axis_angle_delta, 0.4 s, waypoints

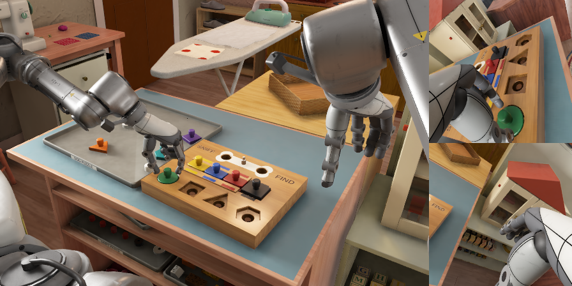R 528 -321 291, 0 0 -100, 100 0 0, 104, tips 9 -10 133, 25 112 135, 7 113 135, -11 113 131. L 517 119 67, 3 -4 -100, -68 73 -5, 23, tips 14 -24 134, 17 -78 136, 7 -47 80, -11 -44 71. Camera 33 -536 611, 61 61 -50, 71 -70 1

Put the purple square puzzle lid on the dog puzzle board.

right rotation: -0.66 -0.65 0.38 0.1
left position: 2.4 1.6 3.2; rotation: -0.43 0.03 0.90 0.5; gripper: 2.2; thumb: 0.0 0.0 0.0; index: 0.0 0.0 0.0; middle: 0.0 0.1 -0.1; ring: 0.0 0.0 -0.1
